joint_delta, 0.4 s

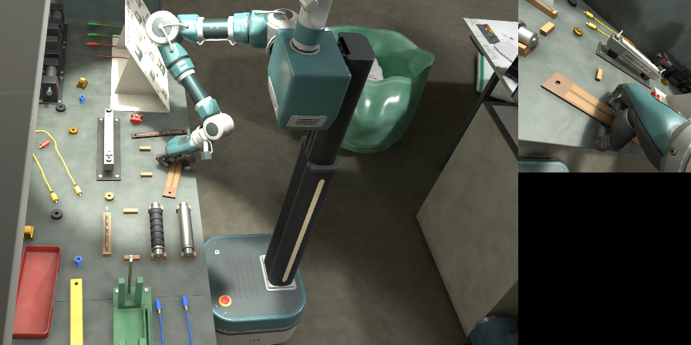R joints 79 17 -133 127 -153 93 -36, 343 -26 -4, 0 -1 -100, 97 -25 0, 29, tips 16 16 107, 16 77 107, 6 44 74, -10 40 66, -22 39 60. Torso joints 744. Base. Camera 574 1259 1389, -25 -65 -72, -97 18 18

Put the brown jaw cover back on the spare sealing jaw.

R499501499499499498500492t501506499i500495500m500500500r500500500l500500500 B500500500
